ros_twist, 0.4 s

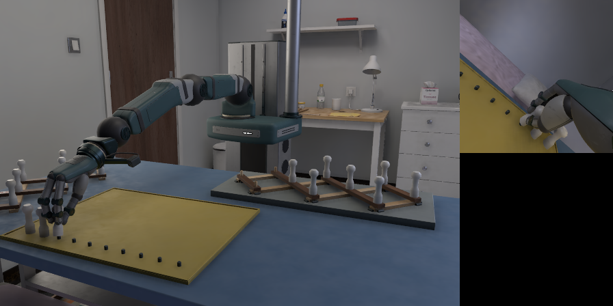R 926 135 829, 40 6 -91, 91 12 40, 4, tips 15 36 124, 24 53 125, 6 56 125. Base. Camera 1348 835 1127, -81 -55 -22, -56 83 -1

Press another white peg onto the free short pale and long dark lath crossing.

twist: {linear: {x: -0.005, y: 0.006, z: 0.113}, angular: {x: -0.01, y: 0.01, z: 0.01}}
gripper: {position: 0.000}
thumb: {thumb_x: 0.000, thumb_y: 0.000, thumb_z: 0.000}
index: {index_x: 0.000, index_y: 0.000, index_z: 0.000}
middle: {middle_x: 0.000, middle_y: -0.003, middle_z: -0.001}
cmd_vel: {linear: {x: 0.000, y: 0.000}, angular: {z: 0.000}}
